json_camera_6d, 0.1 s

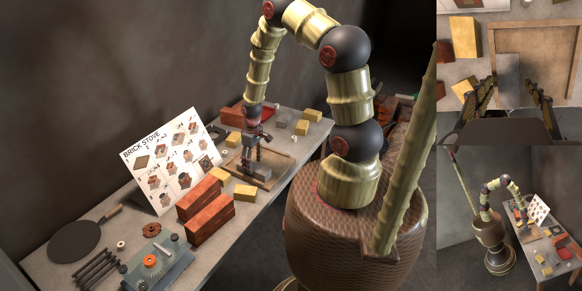R 152 78 1343, 9 80 59, 62 -51 60, 78. Base. Camera 949, -9 -80 -59
{"arm": {"position": [0.152, 0.078, 1.343], "rotation": [-0.782, -0.316, 0.537, 0.617, -0.511, 0.598], "gripper": 0.078}, "base": [0.000, 0.000, 0.000]}

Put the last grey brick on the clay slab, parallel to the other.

{"arm": {"position": [0.164, 0.035, 1.345], "rotation": [-0.719, -0.363, 0.592, 0.689, -0.479, 0.544], "gripper": 0.078}, "base": [0.000, 0.000, 0.000]}
